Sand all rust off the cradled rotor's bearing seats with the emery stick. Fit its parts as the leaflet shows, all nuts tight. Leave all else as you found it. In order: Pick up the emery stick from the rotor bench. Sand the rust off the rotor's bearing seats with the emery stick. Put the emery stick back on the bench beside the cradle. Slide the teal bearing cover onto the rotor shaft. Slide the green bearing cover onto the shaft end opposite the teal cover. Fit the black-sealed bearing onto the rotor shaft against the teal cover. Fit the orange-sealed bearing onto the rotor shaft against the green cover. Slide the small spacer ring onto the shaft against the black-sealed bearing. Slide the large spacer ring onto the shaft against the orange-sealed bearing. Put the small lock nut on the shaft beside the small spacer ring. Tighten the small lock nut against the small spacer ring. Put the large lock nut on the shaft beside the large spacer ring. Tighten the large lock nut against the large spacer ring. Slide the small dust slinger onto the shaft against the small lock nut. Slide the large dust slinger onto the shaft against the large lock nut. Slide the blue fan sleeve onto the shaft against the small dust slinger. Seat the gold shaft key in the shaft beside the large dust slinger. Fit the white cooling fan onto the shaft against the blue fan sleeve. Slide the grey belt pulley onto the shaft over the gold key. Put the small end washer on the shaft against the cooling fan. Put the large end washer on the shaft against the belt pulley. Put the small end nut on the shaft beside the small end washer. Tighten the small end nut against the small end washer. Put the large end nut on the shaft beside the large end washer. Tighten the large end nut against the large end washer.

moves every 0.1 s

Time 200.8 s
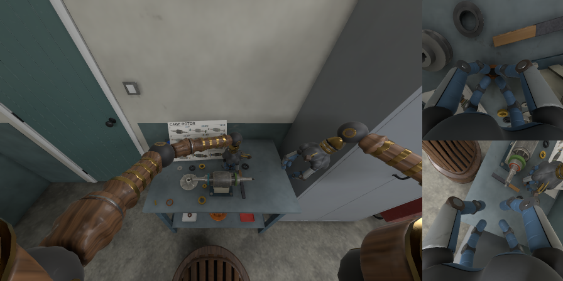C546 R598656347458591500524511596052t500464679i535500679m500536679r464500679e670589251 L533720394500600500551500414020t500521675i522501676m501481675r479501676e446621342 E500546

L499490499t500488493i478499487m499519488
Lt500487492i477499485m499520487r523499485
L499498499
hold
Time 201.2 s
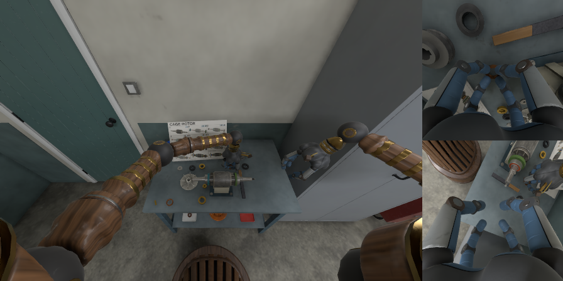C546 R598656347458591500524511596052t500464679i535500679m500536679r464500679e670589252 L533716394500600500551500414020t500521675i522501676m501481675r479501676e445620342 E500546

L498497499
L494491498500500497500
L488484496500500494500e474498501
L478483495499499489500e455504497
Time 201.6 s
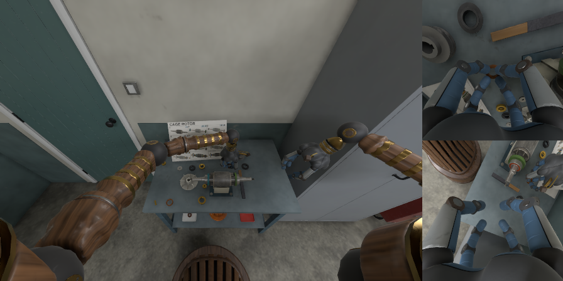C546 R598657347458591500524511596052t500464679i535500679m500536679r464500679e670589251 L530712393506600500551497414020t500521675i522501676m501481675r479501676e438620342 E500546

L470485493499499485500e441513489
L465488492499499483500e435520480
L465491491498499481500e438522474
L464493491498499481500
